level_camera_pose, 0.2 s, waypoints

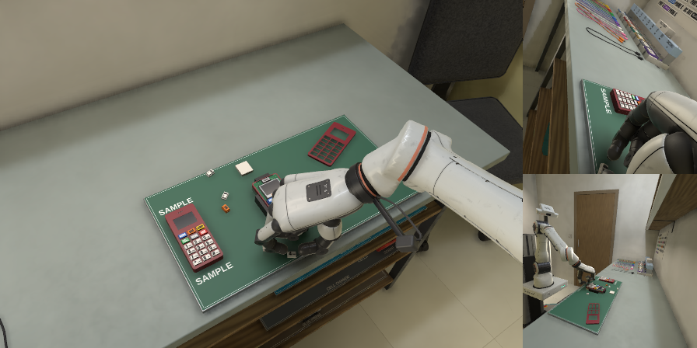R 86 669 367, -7 100 0, -100 -7 1, 5, tips 24 48 155, 25 86 157, 9 61 105, -14 57 93, -31 56 85. Base. Camera 688, 3 77 63, 100 -5 0
R522667342493600500400493501005t500500500i500500500m500500500r500500500l500500500 B500500500

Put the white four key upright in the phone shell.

R522669342493600500400493501005
